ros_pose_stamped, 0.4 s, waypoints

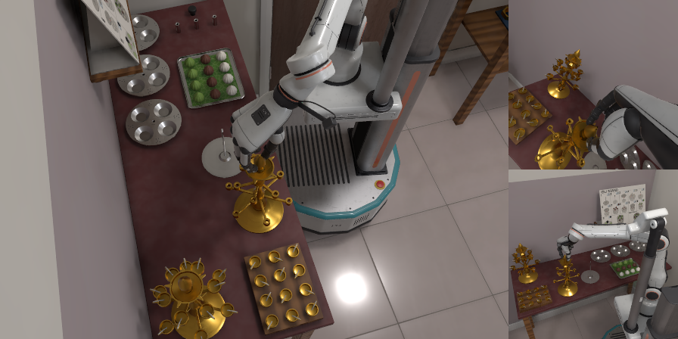R 364 493 310, 0 1 -100, 92 40 0, 10, tips 11 43 176, 30 84 178, 10 63 99, -14 59 87, -31 57 79. Base. Camera 413 1077 1358, -3 -47 -88, -100 7 0
pose: {position: {x: 0.3639, y: 0.4929, z: 0.3104}, orientation: {x: -0.547, y: -0.837, z: -0.004, w: 0.003}}
gripper: {position: 0.0097}
thumb: {thumb_x: 0.0113, thumb_y: 0.0426, thumb_z: 0.1762}
index: {index_x: 0.0304, index_y: 0.0844, index_z: 0.1777}
middle: {middle_x: 0.0097, middle_y: 0.0627, middle_z: 0.0988}
ring: {ring_x: -0.0137, ring_y: 0.0589, ring_z: 0.0875}
little: {little_x: -0.0308, little_y: 0.0572, little_z: 0.0789}
base: {forward: 0.0000, left: 0.0000, turn_left: 0.000}

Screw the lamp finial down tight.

pose: {position: {x: 0.3636, y: 0.4930, z: 0.3108}, orientation: {x: -0.547, y: -0.837, z: -0.004, w: 0.003}}
gripper: {position: 0.0126}
thumb: {thumb_x: 0.0210, thumb_y: 0.0386, thumb_z: 0.1765}
index: {index_x: 0.0218, index_y: 0.0879, index_z: 0.1780}
middle: {middle_x: 0.0097, middle_y: 0.0626, middle_z: 0.0984}
ring: {ring_x: -0.0138, ring_y: 0.0589, ring_z: 0.0872}
little: {little_x: -0.0303, little_y: 0.0577, little_z: 0.0784}
